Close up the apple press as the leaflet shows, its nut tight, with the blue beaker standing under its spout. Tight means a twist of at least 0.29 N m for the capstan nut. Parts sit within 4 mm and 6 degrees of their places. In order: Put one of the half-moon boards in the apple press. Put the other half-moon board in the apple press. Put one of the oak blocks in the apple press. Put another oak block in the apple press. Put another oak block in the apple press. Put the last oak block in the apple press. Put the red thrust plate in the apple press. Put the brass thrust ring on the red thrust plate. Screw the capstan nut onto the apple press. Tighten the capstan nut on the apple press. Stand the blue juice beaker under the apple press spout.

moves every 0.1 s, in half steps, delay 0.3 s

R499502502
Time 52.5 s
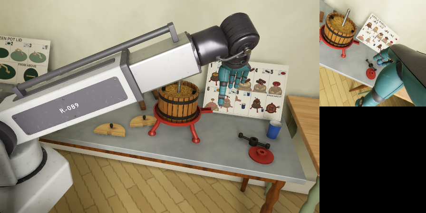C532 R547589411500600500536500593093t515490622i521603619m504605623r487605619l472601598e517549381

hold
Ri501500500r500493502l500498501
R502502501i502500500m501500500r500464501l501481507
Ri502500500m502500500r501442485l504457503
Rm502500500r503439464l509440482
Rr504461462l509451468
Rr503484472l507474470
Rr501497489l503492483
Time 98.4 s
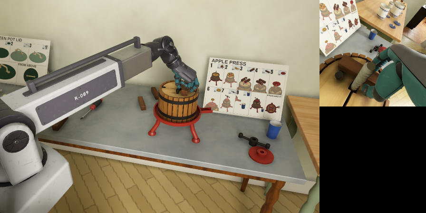C532 R529630495499597524598506482041t515519622i524575623m506576623r492529574l482531565e486584465

R500450500496496502500r500501501l500500502
R501450503496494502500l500500501
R500450507496492502500
R498452515493490503500
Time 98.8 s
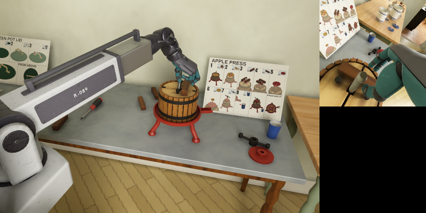C532 R529621495499597523598505483041t515519622i524575623m506576623r491531578l482532570e486576465

R492460528491488504500
R487470544490486505500
R478492564490486505500
R470514581489488502500
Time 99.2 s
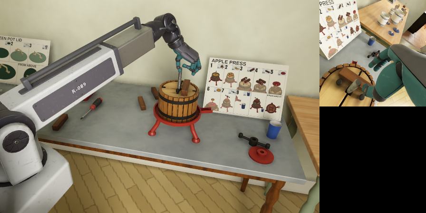C532 R529609496496598519599507489041t515519622i524575623m506576623r491532578l482532570e487565467

R463536588490488501500
R460548589492488502500
R456556584492490502500
R453564577493490500500
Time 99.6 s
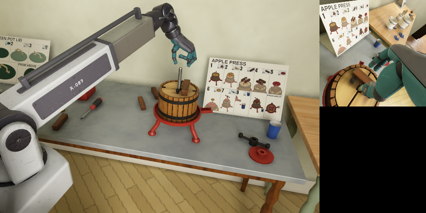C532 R523606509492599509600509498041t515519622i524575623m506576623r491532578l482532570e486561481

R450568570493490500500
R448572564493490503500
R445576557493490503500
R442576553494490501500
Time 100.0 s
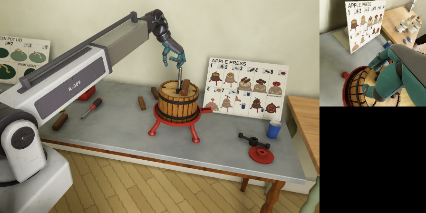C532 R513618527491600502599509506041t515519622i524575623m506576623r491532578l482532570e479571499

R442578551494492501500
R443580549494492501500
R443580549494490501500
R443578549494490501500
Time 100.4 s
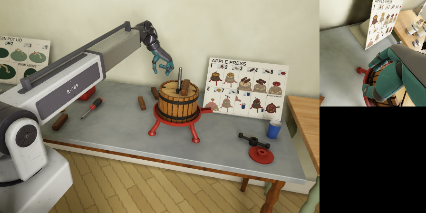C532 R501634540490599495599511512041t515519622i524575623m506576623r491532578l482532570e469584512

R444578550494492501500
R446580551494494501500
R448584548497494501500
R454586542497494501500
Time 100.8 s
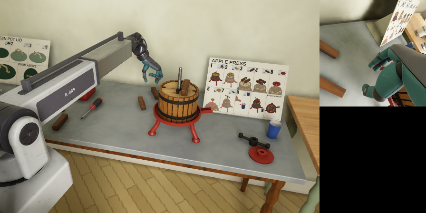C532 R488652551490599490598512519041t515519622i524575623m506576623r491532578l482532570e459598523

R471582527497496501500
R487574513
R497564505
R501552503
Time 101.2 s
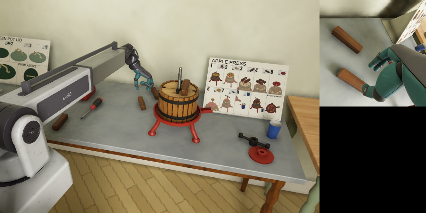C532 R476670561490598485597513523041t515519622i524575623m506576623r491532578l482532570e450614534

R501542498
R501532498
hold
R500506500
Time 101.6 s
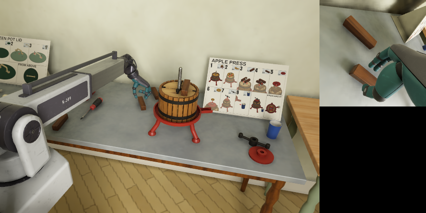C532 R474684563490598485596513523041t515519622i524575623m506576623r491532578l482532570e448626536

hold
hold
Rt500502500i500497500m500497500
Rt500505500i500494500m500494500
hold
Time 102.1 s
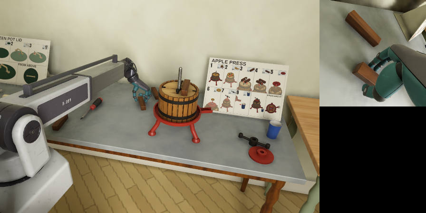C532 R474688563490598485596513523041t515519622i524575623m506576623r491532578l482532570e448630536

Rt500504500i500494500m500494500
Rt500504500i500494500m500494500
Rt500504500i500494500m500494500
Rt500504500i500494499m500494499
Rt501506498i500496499m500497498
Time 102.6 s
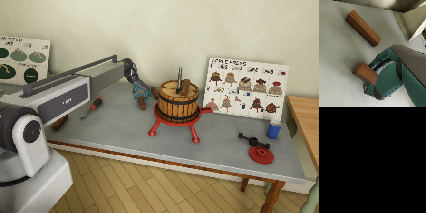C532 R474688562490598485596513523029t515524622i524568623m506569623r491532578l482532570e448630536

Rt502518494i499491498m500492496r500499496l501499498
Rt503529488i498487496m499487494l501499496
R503500499t503529488i498484496m499485494r500499496l502499496
R503484499i497483496r500499496l502500496
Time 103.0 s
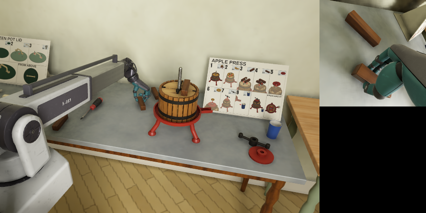C532 R474688563490598485596513523025t515525622i524565623m506565623r491532578l482532570e448630536

R501466498500498500500m500484494r500499496l502500496
R502450494500488500500i497483495r500499496l501499496
R505440489498480499500m499485494r500499496l501499496
R509440482497472501500t504529488r500499496l500499496
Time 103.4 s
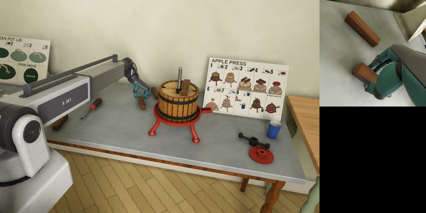C532 R474686562490598485596513523022t515528621i524565623m506566623r491530574l483531565e448628536

R511450479496466500500
R510456478497462498500r500499496l500500498
R510460478498462499500
R511462476498464499500r500500496l500501499
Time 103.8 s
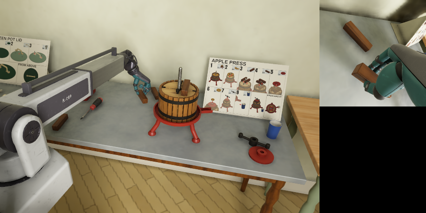C532 R475674560493598483592513537022t515527621i523564623m506565623r492529570l484530560e450618531

R512464474497464498500
R512462474497464498500
R512462474498462499500r500500497
R512464474498462499500
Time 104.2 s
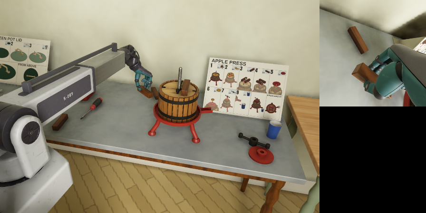C532 R478664555500598479578513561022t515527621i523565623m505565623r492528567l483530557e452609521

R512464474499464497500
R513464473499464497500
R511464471498464499500
R512464470498464499500
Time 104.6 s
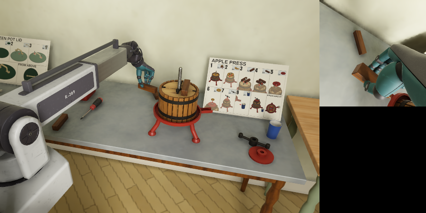C532 R481655549508597478558513581022t515527621i523565623m505565623r492528565l483531557e456602511

R512466470499462497500
R515466469499462497500
R515468469499464497500
R513470468499464497500
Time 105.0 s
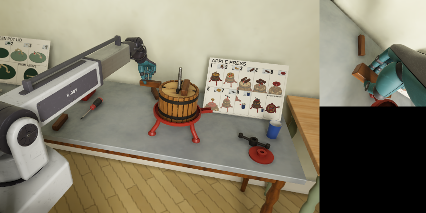C532 R484646542516597481530513595022t515527621i523565623m505565623r492528565l483531557e462593499

R514470466499464497500
R515470465499464497500
R515472465499462497500
R518474464501462498500
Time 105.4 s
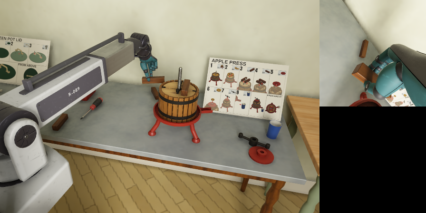C532 R487639536523596486506513599022t515527621i523565623m505565623r492528565l483531557e467588493

R518478464501464498500
R517478461499464497500
R519478462499464497500
R521480463500464500500t503528489m500485493
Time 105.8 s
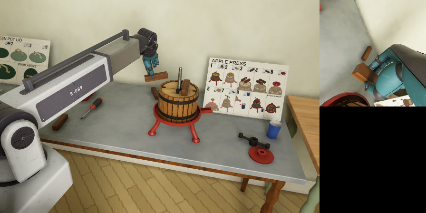C532 R491632529528596494478513597022t515527621i523565623m505565623r492528565l483531557e474583484

R522484462499464502500
R523484460499462502500
R524484463497462501500
R525486464496464502500
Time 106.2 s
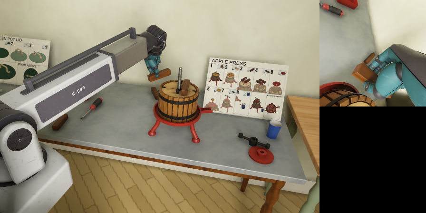C532 R495627521530595503452513587022t515527621i523565623m505565623r492528565l483531557e482578476

R528488463495464504500
R529490466495464504500
R530492467492464505500
R530494467491464504500
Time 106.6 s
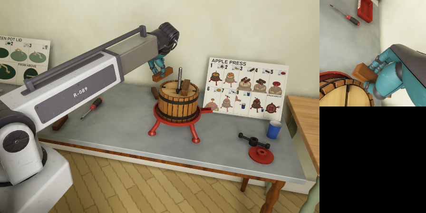C532 R500623512527596510429513569022t514527621i523564623m506565623r492528565l483531557e492575471

R532494468490466505500
R531498470488468504500
R529504473488470504500
R522512481489478502500
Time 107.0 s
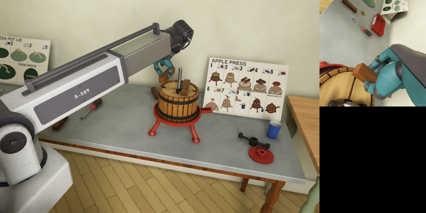C532 R506621505522597513412513546022t514527621i523564623m506565623r492528565l483531557e504572471

R516518489493486500500
R508514495
R503506499497498501500
hold
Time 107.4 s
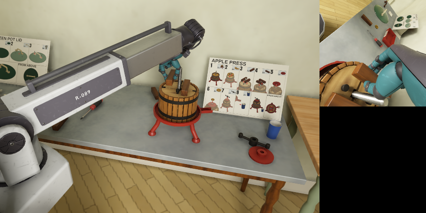C532 R512621499516598510404513525022t514527621i523564623m506565623r492528565l483531557e514572473

hold
R501516498504502500500
R502528497508504503500
R501530498505504503500
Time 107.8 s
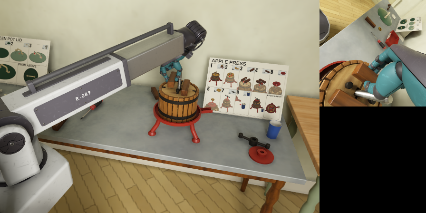C532 R513622498516598509403514521022t514527621i523564623m506565623r492528565l483531557e515573474

R500526500503502502500
R500524500
R502520501
R502512501
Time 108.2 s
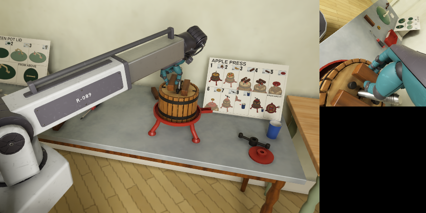C532 R513627498514598512404511524022t514527621i523564623m506565623r492528565l483531557e516578471

hold
hold
Rt502515496i499492498m500492497r500500499
Rt501500500i499500500m500499500r500500501l500500501
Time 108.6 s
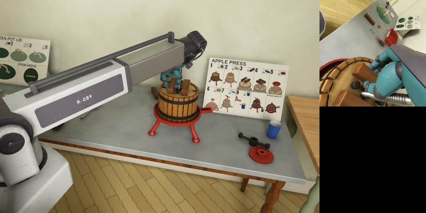C532 R513630498514598512404511524022t514527621i523564623m506565623r492528565l483531557e516581471

Rt500499500i500501500m500501500r499500500l500500499
Rr500500499l500500499
Rt500500499i500501500m500501500r500500499l501500500
Ri500501500m500501500l500500501
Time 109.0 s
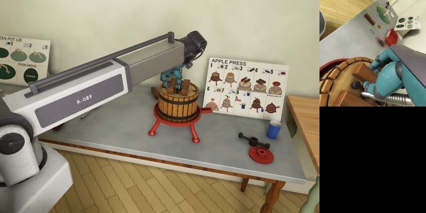C532 R513630498514598512404511524026t515525622i523566623m506566623r492528565l483531557e516581471

Rt500496500i500505500m500505500r500500501
Rt500492500i500509500m500509500r500501505l500500506
Rt500494501r500501506l500501509
Rt501498501i501505500l500500506
Rr500501503l500501508
Rr500501503
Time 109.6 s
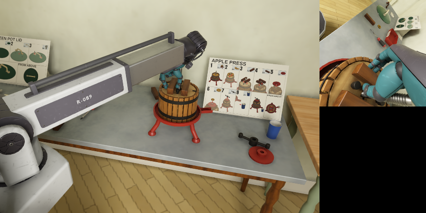C532 R513630498514598512404511524038t514520621i523573623m506573623r492529568l483531559e516581471

R500494500t500501500r499501503l500501506
R500476500r499501503l500501502
R489464502r499501503l500501502
R472462503l500501502
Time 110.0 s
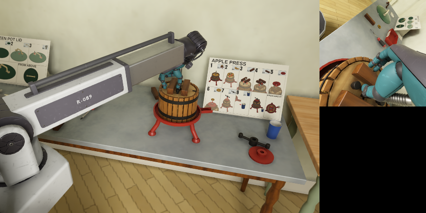C532 R513630498514598512404511524042t515519622i524576623m506576623r492530574l482531567e516581471

R446476506
R418496510499498502500
R403516512
R400526512500500504500
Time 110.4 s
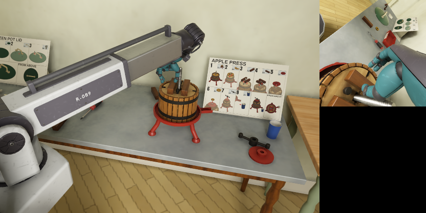C532 R507622499514598513404511524041t515519622i524576623m506576623r491531578l481532570e510573471

R400532512500500504500
R400534512500498504500
R402538513500498504500
R402540513497498505500
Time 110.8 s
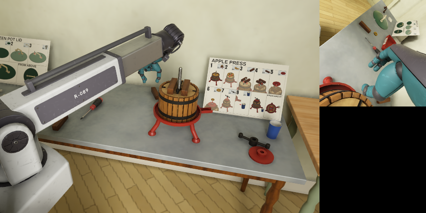C532 R487626500513598512403510524041t515519622i524576623m506576623r491532578l481532570e495576472

R404542513497498505500
R404542513498498506500
R404544513
R407546512500500504500
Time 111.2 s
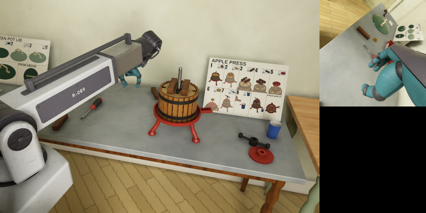C532 R462635503510599510403508522041t515519622i524576623m506576623r491532578l481532570e472585474

R407548512498498506500
R407548512
R405548511500500504500
R405546511498500506500
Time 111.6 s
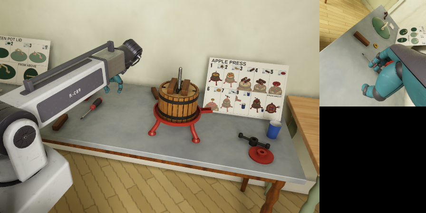C532 R444643505507599509402505521041t515519622i524576623m506576623r491532578l481532570e459592475

R406546514498498506500
R406546514497498505500
R405542515494498506500
R404540517491498506500
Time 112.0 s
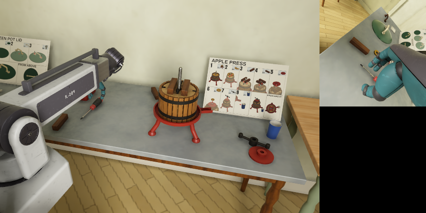C532 R422653507504600507402503520041t515519622i524576623m506576623r491532578l481532570e443600477

R404540517490496505500
R403538519487496506500
R404540520483496504500
R409546520481494504500
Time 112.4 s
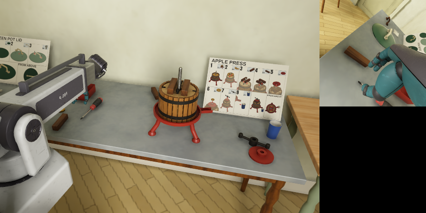C532 R400662510501600502402501518041t515519622i524576623m506576623r491532578l481532570e426609482

R430554517485496505500
R462562511492498502500
R487564506
R496556502
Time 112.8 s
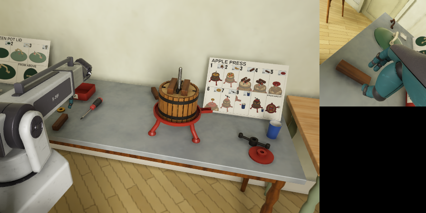C532 R380672513499599489401501514041t515519622i524576623m506576623r491532578l481532570e410617492

R502546501501500503500
R503536499
R503524499
hold
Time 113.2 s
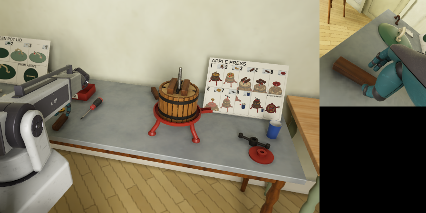C532 R376684513499599486401501514041t515519622i524576623m506576623r491532578l481532570e405628496

hold
hold
Rt500504500i500495500m500495500
Rt500506500i500493500m500494500
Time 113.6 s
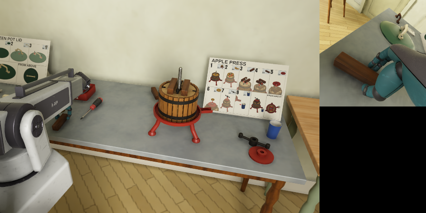C532 R376688513498599486401500514041t515519622i524576623m506576623r491532578l481532570e406632496

Ri500493500m500494500
Rt500505500i500493500m500494500
Rt500505500i500493500m500494500
Rt500505499i500493499m500494499
Rt500501499i499497499m500498499
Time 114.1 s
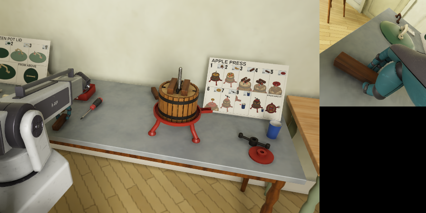C532 R376688513498599486401500514031t515524622i524570623m506570623r491532578l481532570e406632496

Rt501513496i499493499m500494498r500499498l501500499
Rt502525491i498488497m500490496r501499496l502499496
Rt504532487i498483496m499486494
R500494500i497483495r500499496l502499496
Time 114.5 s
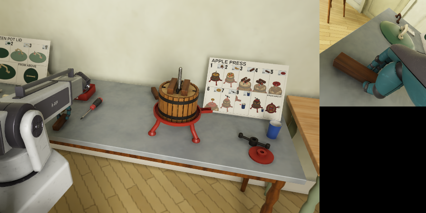C532 R376688513498599486401500514025t515525623i524565623m506566623r491532578l481532570e406632496

R500478500i497482495m499485493r500499496l502500496
R510460499500504500500r500499496l501499496
R530444498500512500500m500486494r500499496l501499496
R548436495500520500500r500499496l500499496
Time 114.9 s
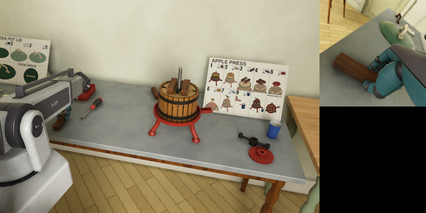C532 R376688513498599486401500514022t515528622i524565623m506565623r492530575l483531566e406632496

R565432494501526498500r500499496
R575434493501530498500r500499496l500500498
R578436493500532500500r500499496l501501498
R580436494498532499500
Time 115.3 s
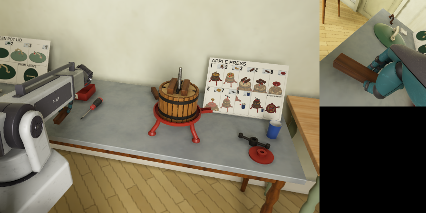C532 R382676513497599487402500522022t515527622i524564623m506565622r492529570l484530561e411622492

R581436495499532497500
R583440496501532498500r500500497
R584442494501532498500
R586442495499532497500
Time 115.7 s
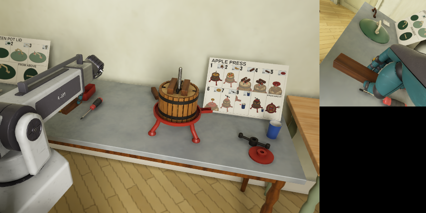C532 R399661512495599488411501545022t515527622i524564623m506565622r492528566l484531557e425609484

R585444497498532499500
R587446498498534499500
R588446499499534497500
R588448499499532497500
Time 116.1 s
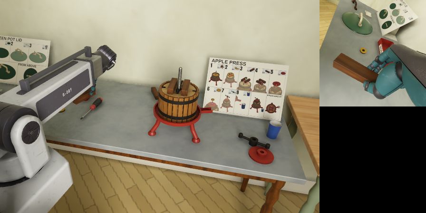C532 R418647511493599490424501566022t515527622i524564623m506565622r492528565l484531557e438597476

R590450500500532500500
R592452501500532500500
R593454502498532499500
R594456505498530499500
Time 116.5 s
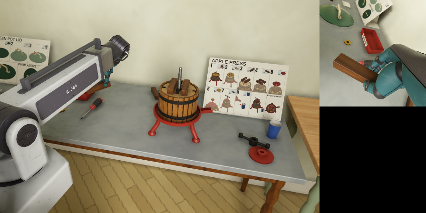C532 R437634511492599492444502583022t515527622i524564623m506565622r492528565l484531557e450587471

R596460506498530499500
R596464506500530500500
R597466507500530500500
R587474508500526500500
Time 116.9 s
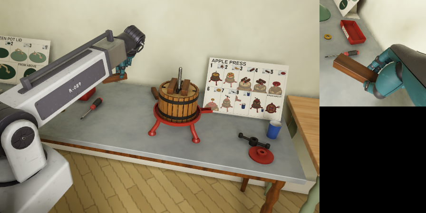C532 R457623511489599494465502594022t515527622i524564623m506565622r492528565l484531557e463578468

R570482509500520500500
R550488508500514500500
R530496505498508499500
R512500503
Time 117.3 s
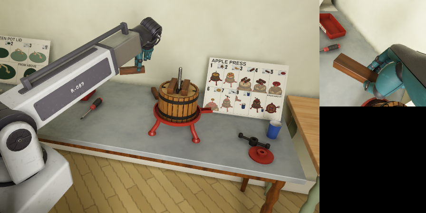C532 R478615513487599496486502599022t515527622i524564623m506565622r492528565l484531557e477571468

R503502502
hold
hold
hold
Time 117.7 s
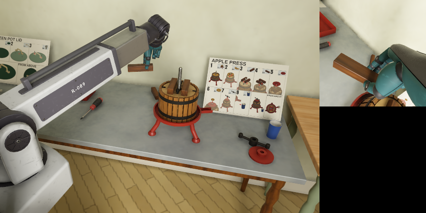C532 R485613514487599496493503600022t515527622i524564623m506565622r492528565l484531557e482569469

hold
B501499500
B505493500
B514481500
Rt505531487m499486495r500501498 B522469500
B527461500
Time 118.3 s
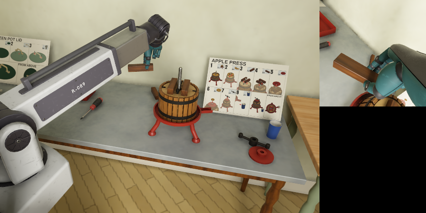C532 R485613514488599497493503600022t515527622i524564623m506565622r492528565l484531557e482569469

B529459501
B527462501
B522470500
B513482500
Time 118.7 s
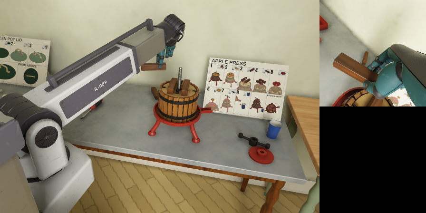C532 R503613519488599497493503600022t515527622i524564623m506565623r493529565l484531557e497569472

hold
hold
hold
hold
